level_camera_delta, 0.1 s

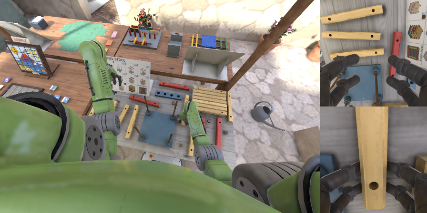R 188 890 310, 0 100 1, 97 0 -22, 27, tips 19 -21 145, 18 22 146, -18 22 146, -18 -21 146. L -274 578 414, 0 100 0, 31 0 95, 42, tips 18 29 147, 18 -29 147, -18 -29 146, -18 29 147. Base. Camera 910, 0 90 44, 100 0 0

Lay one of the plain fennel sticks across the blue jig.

R496500483500500500486t500531485i500457475m500456474r500544473 L500500500500500500499t500500500i500500500m500500500r500500500 B500500500
